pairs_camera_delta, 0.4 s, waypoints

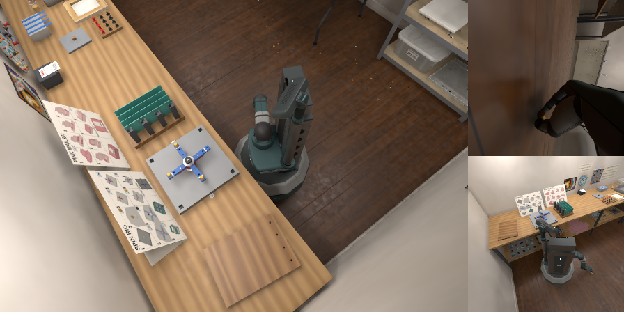R 238 -456 2498, 58 -24 78, -72 -60 35, 5, tips 15 32 124, 16 60 125, 6 44 67. Base. Camera 2100, -8 -42 -90

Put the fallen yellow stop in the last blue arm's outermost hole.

position x=-1 y=-5 z=-11 rotation rx=-0.6 ry=-0.5 rz=+0.4 grip=-5 thumb thumb_x=+0 thumb_y=+3 thumb_z=-1 index index_x=+0 index_y=-3 index_z=-1 middle middle_x=+0 middle_y=+0 middle_z=-2 | base forward=+0 left=+0 turn_left=+0.0
